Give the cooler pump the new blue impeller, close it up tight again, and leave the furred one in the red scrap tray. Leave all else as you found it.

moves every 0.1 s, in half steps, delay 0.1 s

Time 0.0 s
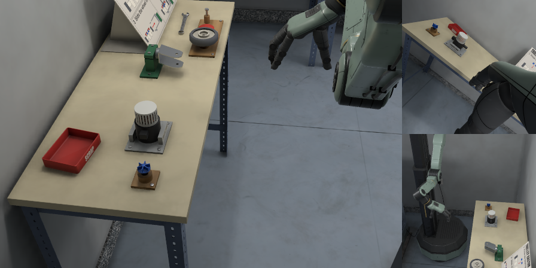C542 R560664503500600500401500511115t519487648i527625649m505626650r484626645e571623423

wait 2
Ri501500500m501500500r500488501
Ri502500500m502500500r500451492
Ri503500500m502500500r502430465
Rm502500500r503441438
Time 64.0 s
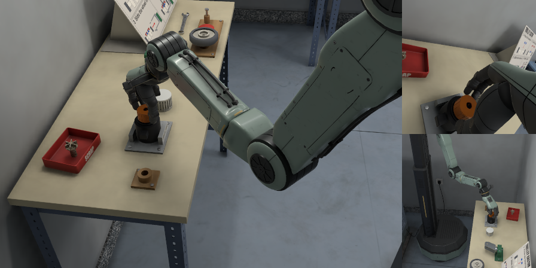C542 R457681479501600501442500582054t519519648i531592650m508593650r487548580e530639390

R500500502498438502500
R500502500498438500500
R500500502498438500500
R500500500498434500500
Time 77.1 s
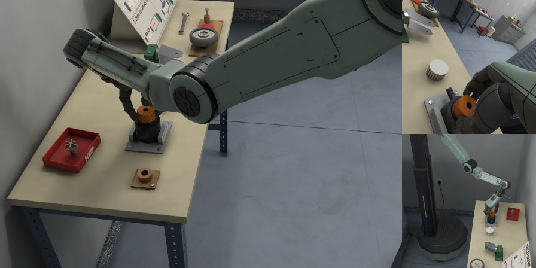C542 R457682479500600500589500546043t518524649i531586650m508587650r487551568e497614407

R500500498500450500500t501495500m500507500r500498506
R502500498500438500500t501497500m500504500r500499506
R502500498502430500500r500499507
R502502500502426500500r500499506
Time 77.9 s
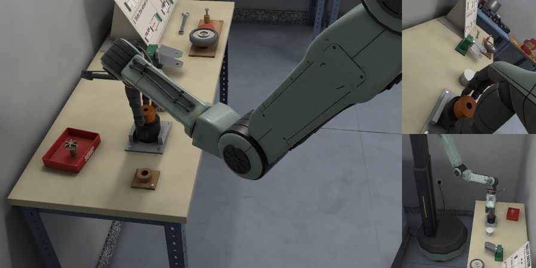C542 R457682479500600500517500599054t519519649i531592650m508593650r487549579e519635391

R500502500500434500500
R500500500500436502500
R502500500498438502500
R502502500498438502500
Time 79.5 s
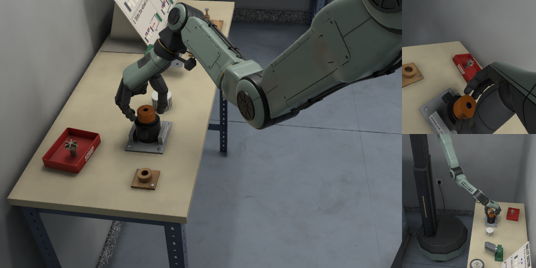C542 R457682479500600501404500472054t519519649i531592650m508593650r487549580e525623417

R500498498500460498500
R500498498500484500500
hold
hold
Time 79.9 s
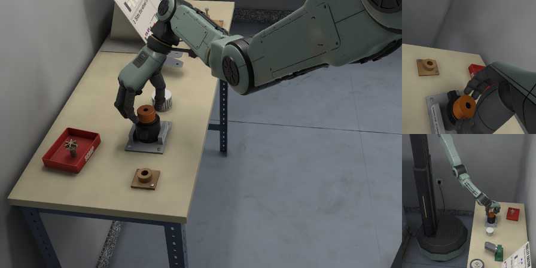C542 R457682479500600500417500444054t519519649i531592650m508593650r487549580e520614425

Rt500501500m500499500
Rt500505500i500496500m500495500
Rt500508500i500493500m500492500
Rt500510500i500490500m500490500
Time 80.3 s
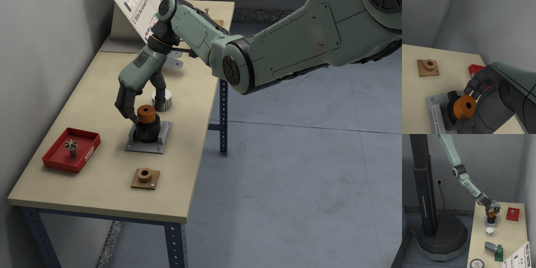C542 R457682479500600500417500444051t519521649i531592650m508591650r487549580e520614426

Rt500511500i500489500m500489500
R500500500500502500500t500500499i500499500m500499499
R500500500500518500500t502520495i498492498m500491496r500500498
R502500500500536500500t504540486i497483495m499482492r500500496
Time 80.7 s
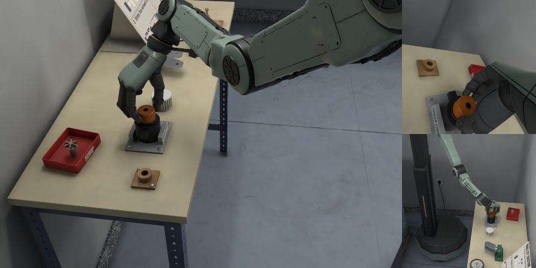C542 R457682479500600500417500444040t519525649i532584651m508584651r487549580e520614425

R502500500500552500500t507553477i497475492m499475489
R500500498500564500500r500500496
R500498498500570500500t506552477i497472490m500473488r500500497
R500498498502570500500r500500497
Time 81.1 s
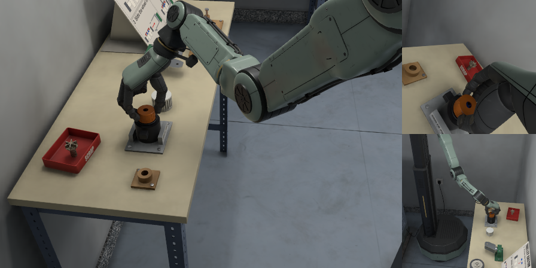C542 R457682479500600500402500479036t519528648i532584650m507584650r487549576e526625415

R498500498502570500500r500501497
R500500498500570500500
R500500498500568500500t508552476i494474491r500501497
R498500498502564500500
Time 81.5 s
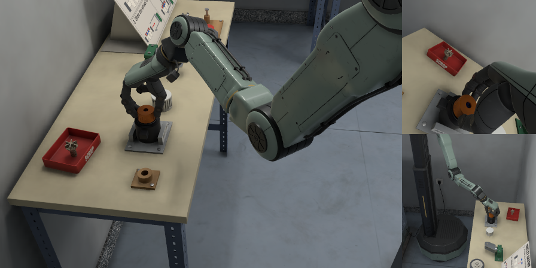C542 R457682479500600499405500532036t518528648i533583650m510584650r487550572e531634401

R498500498502562500500r500501497
R498498498502562500500
R498498500500562500500
R498500500500560500500t508552477r500501499
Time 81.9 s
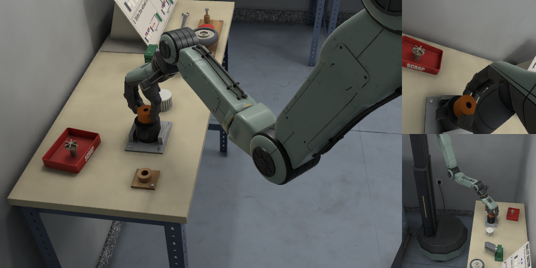C542 R457682479500600500432500573037t519528648i531584650m509584650r487551568e531638392

R498500500502560498500
R498500500502562498500
R498500500500562498500
R498500500500564498500
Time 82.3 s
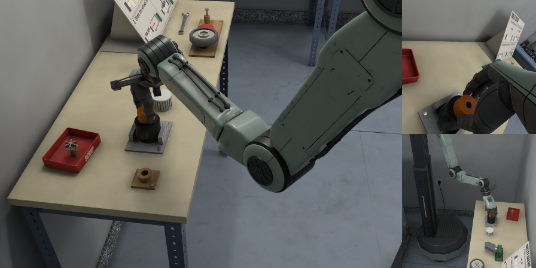C542 R457682479499600500472500596037t519528648i531584650m509584650r487552568e528638389

R498500500500566498500
R498500500500570498500
R498500502500574498500
R498500502500576498500
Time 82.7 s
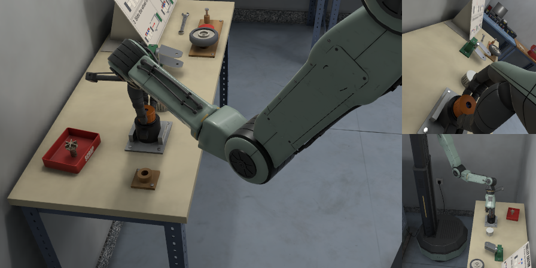C542 R457682479499600500523501597037t519528648i531584650m509584650r487552568e519634392

R498500502500576498500
R498500502500574498500
R500498502498570498500t510552476
R500498500498560498500
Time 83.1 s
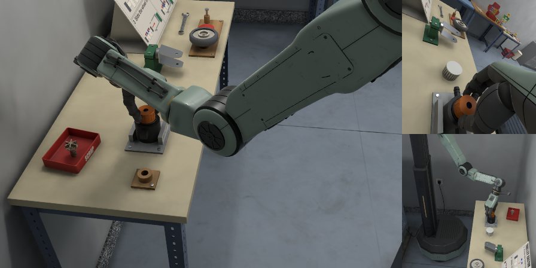C542 R457682479499600501572500570037t516528648i531583650m509584650r487552567e505624400

R502498500498538498500t515552477m497471488
R502498498498516498500
Rt521552477
hold
